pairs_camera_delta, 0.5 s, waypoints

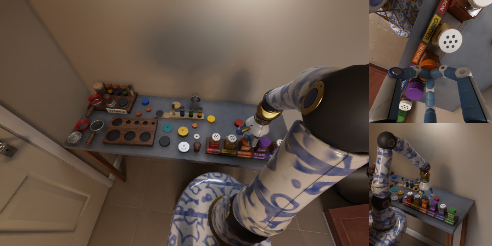R 290 73 679, 0 58 82, 12 -81 57, 0, tips 0 -9 132, 7 3 132, -7 3 132. Base. Camera 1519, 0 -58 -81

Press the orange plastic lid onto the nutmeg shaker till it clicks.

position x=+0 y=-4 z=-4 rotation rx=-0.4 ry=-0.1 rz=+0.1 grip=-1 thumb thumb_x=+0 thumb_y=+4 thumb_z=-5 index index_x=-8 index_y=-4 index_z=-9 middle middle_x=+9 middle_y=-4 middle_z=-9 | base forward=+0 left=-1 turn_left=+0.0
